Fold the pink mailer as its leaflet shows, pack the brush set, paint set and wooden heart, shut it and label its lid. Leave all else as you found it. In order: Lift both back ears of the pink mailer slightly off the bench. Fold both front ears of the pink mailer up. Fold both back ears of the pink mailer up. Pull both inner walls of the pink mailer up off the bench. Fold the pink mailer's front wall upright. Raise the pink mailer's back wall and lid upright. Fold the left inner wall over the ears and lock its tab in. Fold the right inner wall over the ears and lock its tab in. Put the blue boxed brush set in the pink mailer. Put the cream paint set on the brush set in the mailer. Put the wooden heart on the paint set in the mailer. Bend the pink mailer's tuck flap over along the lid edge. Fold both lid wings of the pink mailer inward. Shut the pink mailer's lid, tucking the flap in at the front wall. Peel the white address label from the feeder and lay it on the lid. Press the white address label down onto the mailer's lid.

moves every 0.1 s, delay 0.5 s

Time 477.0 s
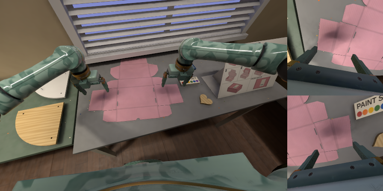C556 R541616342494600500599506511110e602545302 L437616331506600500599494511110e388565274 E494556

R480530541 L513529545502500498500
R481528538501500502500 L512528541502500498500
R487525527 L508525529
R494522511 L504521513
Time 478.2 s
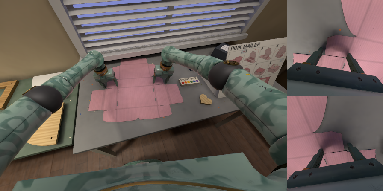C556 R527641369489599498599511511077e565563310 L444640361511599501599489510077e422571292 E494556

R489501499501500497500 L508501502
R491500499 L508500502
L506499501501501499500
hold
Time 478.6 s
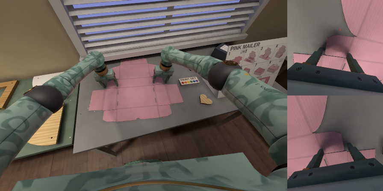C556 R527641370490600499599510511077e564563311 L444641361510600501599490510077e423571292 E494556

R497497499 L503497500
R497494499 L503493500
R497489499 L504489500
R496486499 L505486500
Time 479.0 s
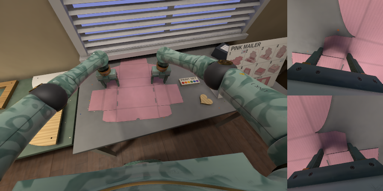C556 R524642369496600500599504511078e561563310 L446641361504600500599496511078e427570293 E494556

R493482499 L507482500
R491479499 L510479500
R487478498 L513478501
R484479497 L516480501
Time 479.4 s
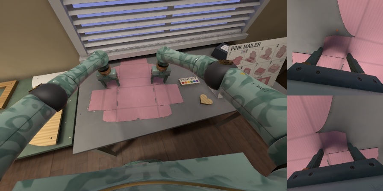C556 R524641369496600500599504511078e561562310 L446640361504600500599496510078e426570293 E494556

R482482497 L518482501
R479484497 L521483501
R476485497499500504500 L524485502500500496500
R473486497499499507483e491493502 L528486502501500493484
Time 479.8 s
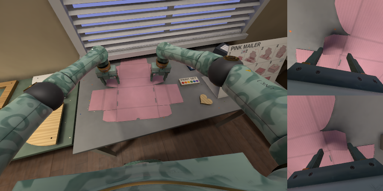C556 R523634369496600500599504511078e564559311 L448634362504600501599496510078e424568293 E494556

R474491497499500510500e495497501 L527490502501500490500
R476497497499500511483 L524497502501500489485
R479505497499500511500 L521505502501500489500
R481512498499500510489 L519512501501500490489
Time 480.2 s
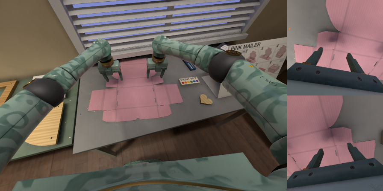C556 R516627368495600500599505511077e561555312 L455626362504600501599496510077e426566294 E494556

R485521498499500507500 L515521501501500493500
R489527498500500505493 L512527500501500496492
R494530499 L506529500501500497500
R498527500500500502500 L502528499
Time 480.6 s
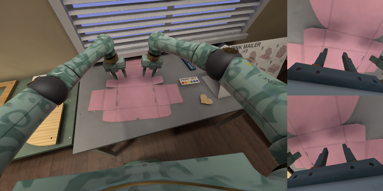C556 R505623367483599498598517511046e559554312 L466622363517599502598483510046e429565295 E494556

R500517500 L499518500
R500503499 L500502500
R500479499 L501478500
R502461497501500500512 L499462497500500500513
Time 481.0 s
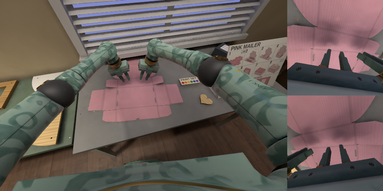C556 R499631366472596496595528511028e554560311 L472630364527596503596473510027e434568294 E494556

R507466484501500498500e543482507 L496467482500500501500e462505493
R514483466500500496500e550487503 L493482465500500504500
R523496454500500495513e554492497 L487496450499500505512
R534503449500500494500e556494491 L477504443499500506500
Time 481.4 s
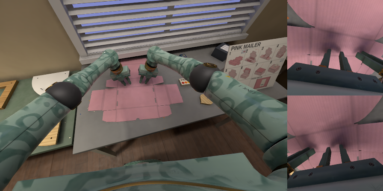C556 R498639366470595496595530511028e549564309 L473638364529596503595471509027e438569294 E494556

R543509445500500494512 L468509437498500506512
R547512443499500493500 L465512436498500506500
R547515444499500493512 L465515436498500506513
R547519445499500493500 L465520437498500507500
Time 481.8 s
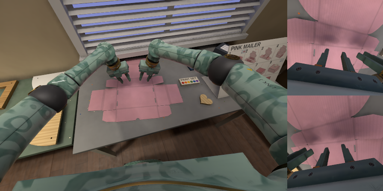C556 R501627360473596498596527511040e566558311 L472626357526596504596473509040e423572291 E494556

R537522455499500494500 L472522449498500506500
R521521475 L485521472
R507518493 L495518491
R501513500 L499513499
